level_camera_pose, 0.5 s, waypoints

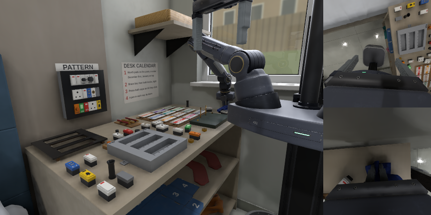R 441 284 1212, 16 97 20, 78 0 -62, 11. L 125 -54 419, 0 100 0, -54 0 84, 110. Base. Camera 1093, -1 21 98, 100 3 0
R610571553516597520578500438011 L531486355500600500446500584110 B500500500

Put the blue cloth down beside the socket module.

R610571553516597520578500438040
